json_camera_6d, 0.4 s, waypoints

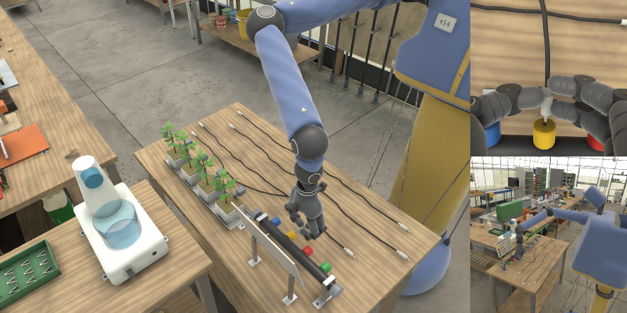R 217 229 1087, 8 74 67, 59 51 -63, 3, tips 0 -15 159, 15 8 161, -15 13 161. Base. Camera 1849, -8 -73 -67
{"arm": {"position": [0.217, 0.229, 1.087], "rotation": [0.804, -0.448, 0.391, 0.588, 0.508, -0.629], "gripper": 0.003, "thumb": [0.000, -0.015, 0.159], "index": [0.015, 0.008, 0.161], "middle": [-0.015, 0.013, 0.161]}, "base": [0.000, 0.000, 0.000]}

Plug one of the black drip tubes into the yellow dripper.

{"arm": {"position": [0.211, 0.232, 1.083], "rotation": [0.806, -0.447, 0.389, 0.587, 0.511, -0.628], "gripper": 0.000, "thumb": [0.000, -0.006, 0.154], "index": [0.015, -0.001, 0.156], "middle": [-0.015, 0.005, 0.157]}, "base": [0.000, 0.000, 0.000]}
